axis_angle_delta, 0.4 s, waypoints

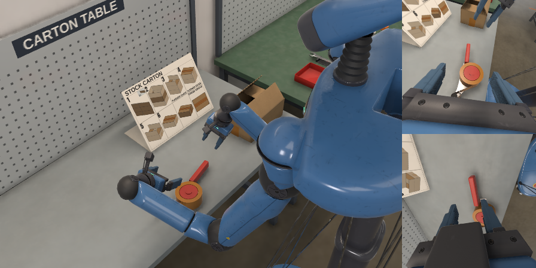R 507 -129 198, 32 6 -95, -95 -2 -32, 50. L 532 128 220, 3 -82 -57, -100 -2 -2, 93. Base. Camera -145 874 1348, 42 -60 -68, -83 -55 -2

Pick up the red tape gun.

right position: 0.1 -0.1 0.0; rotation: 0.92 0.38 0.07 0.1
left position: 0.1 -0.1 0.0; rotation: -0.30 -0.24 0.92 0.6; gripper: 9.4
base: -0.4 5.6 0.9
